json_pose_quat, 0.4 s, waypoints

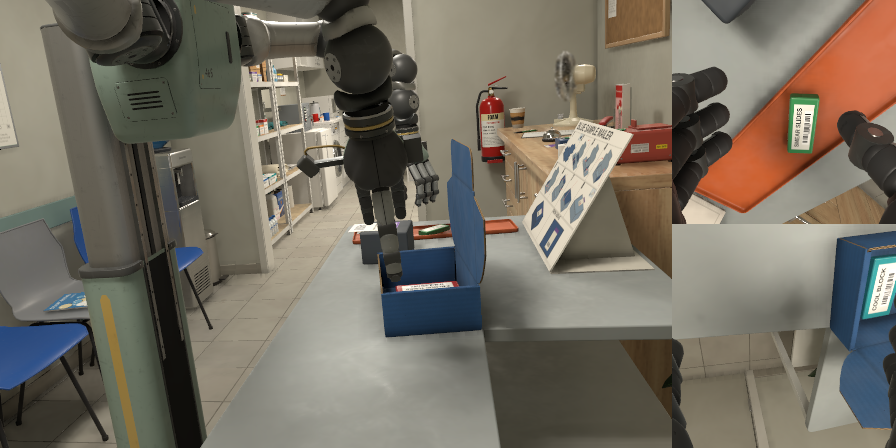R 456 -336 204, 5 27 -96, -13 96 26, 126, tips 0 -75 145, 23 73 147, 0 74 146, -23 74 147. L 465 373 121, 4 1 -100, -64 76 -2, 69, tips 0 44 145, 23 -42 147, 0 -42 146, -23 -42 147. Base. Camera 523 -1057 393, -18 96 -22, 98 16 -10
{"right": {"position": [0.456, -0.336, 0.204], "rotation": [0.031, -0.062, 0.989, 0.133], "gripper": 0.126, "thumb": [0.000, -0.075, 0.145], "index": [0.023, 0.073, 0.147], "middle": [0.000, 0.074, 0.146], "ring": [-0.023, 0.074, 0.147]}, "left": {"position": [0.465, 0.373, 0.121], "rotation": [0.019, -0.343, 0.939, -0.004], "gripper": 0.069, "thumb": [0.000, 0.044, 0.145], "index": [0.023, -0.042, 0.147], "middle": [0.000, -0.042, 0.146], "ring": [-0.023, -0.042, 0.147]}, "base": [0.000, 0.000, 0.000]}

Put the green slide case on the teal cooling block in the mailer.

{"right": {"position": [0.456, -0.335, 0.204], "middle": [0.000, 0.074, 0.147]}, "left": {"position": [0.470, 0.416, 0.118], "rotation": [0.006, -0.365, 0.931, 0.003], "index": [0.023, -0.043, 0.147], "ring": [-0.023, -0.043, 0.147]}}
